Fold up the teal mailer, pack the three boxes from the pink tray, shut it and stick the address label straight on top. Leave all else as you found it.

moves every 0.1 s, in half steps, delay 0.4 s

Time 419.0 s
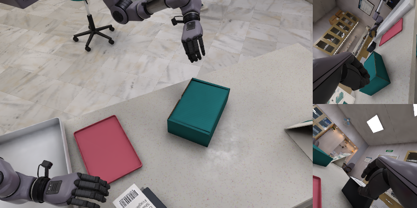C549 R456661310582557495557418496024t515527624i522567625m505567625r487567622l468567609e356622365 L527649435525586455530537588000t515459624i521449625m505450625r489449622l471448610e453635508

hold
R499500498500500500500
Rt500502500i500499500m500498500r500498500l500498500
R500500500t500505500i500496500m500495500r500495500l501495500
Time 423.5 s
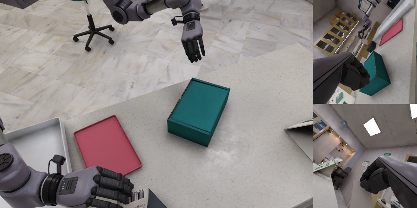C549 R478629297583556496555417497000t515543623i521552624m505551625r489548621l472549609e372613358 L527649435525586455530537588000t515459624i521449625m505450625r489449622l471448610e453635508

hold
hold
hold
hold
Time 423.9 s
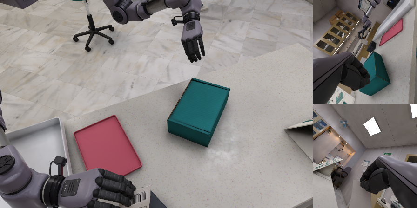C549 R477629297583556496556417497000t515543623i521552624m505551625r489548621l472548609e372613358 L527649435525586455530537588000t515459624i521449625m505450625r489449622l471448610e453635508

hold
hold
hold
R513500534498494494500 L506498484
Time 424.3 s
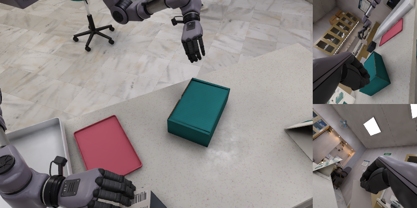C549 R478629297583556495556417497000t515543623i521552624m505551625r489548621l472548609e372613358 L527649435525586455530537588000t515459624i521449625m505450625r489449622l471448610e453635508

R528502570498488487500 L509496467498500501500
R534506588498486487500 L512494461
R534504588497486485500 L513494462499502503500
R533504586499486484500 L512494461498502504500
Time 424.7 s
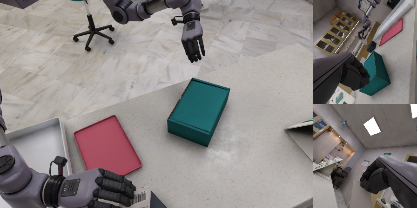C549 R479629300584554497554416498000t515543623i521552624m505551625r489548621l472548609e372614359 L527649434525586455530537588000t515459624i521449625m505450625r489449622l471448610e454634506

R533504586499484484500 L512494461
R533502586497484485500 L512494461498500501500
R533504586497486485500 L512494461498500501500
R535504585498486487500 L513494462498500501500
